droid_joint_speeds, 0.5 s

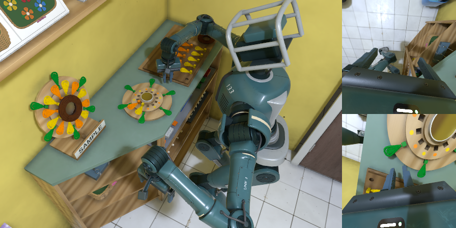R joints 85 43 -78 114 -91 98 -44, 412 -152 863, 2 1 -100, 91 40 2, 20. L joints 146 96 -122 117 -83 113 -90, 309 445 935, 0 -1 -100, 91 -40 0, 110. Torso joints 266. Base. Camera 192 827 1840, 12 -61 -78, -97 -23 3

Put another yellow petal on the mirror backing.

[-0.12, 0.91, 0.15, 0.60, 0.11, -0.05, -1.81, 0.82, 0.00, 0.00, 0.00, 0.00, 0.00, 0.00, 0.00, 0.00, 0.000, 0.000, 0.000, 0.000]
